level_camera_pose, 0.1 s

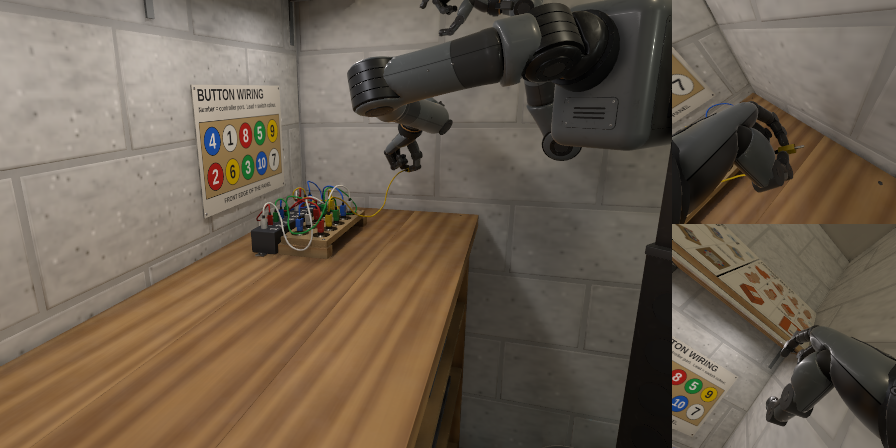R 252 -176 1302, -75 57 33, -53 -82 22, 43, tips 17 6 119, 27 87 120, 6 44 75, -13 40 67. L 203 220 1340, 31 94 17, 69 -9 -72, 0, tips 16 -34 107, 25 -56 109, 6 -44 66, -13 -42 59. Base. Camera 1226, -1 27 96, 100 2 0
R563456576425557533447418522043t500500500i500500500m500500500r500500500 L551555585531594517569491428000t500500500i500500500m500500500r500500500 B500500500

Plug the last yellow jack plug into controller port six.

Ri500500499 L540549581521597512573493432000t502491496i499508495
